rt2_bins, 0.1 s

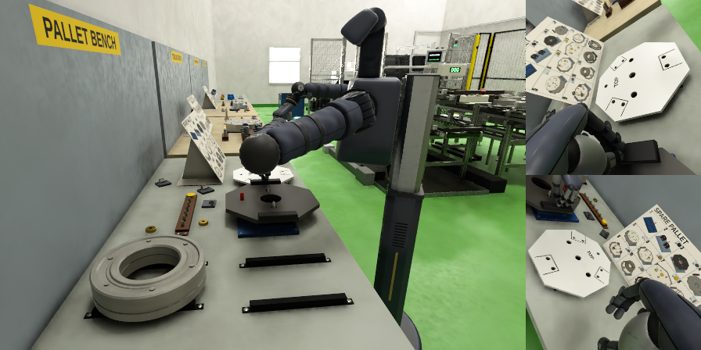R 436 -310 173, 1 0 -100, 57 82 1, 33, tips 15 23 124, 23 71 126, 6 71 125, -10 40 66, -22 40 60. L 368 114 84, 1 0 -100, -78 63 -1, 0, tips 14 -40 124, 23 -51 125, 6 -51 125, -10 -40 66, -21 -39 60. Base. Camera -12 1141 463, 34 -88 -32, -93 -36 0

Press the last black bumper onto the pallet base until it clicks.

0 128 128 128 128 128 128 168 128 128 128 128 128 128 128 128 128 128 128 128 128 128 128 128 128 126 128 128 128 255 130 118 120 126 133 124 127 133 124 128 128 127 128 128 127 128 128 128
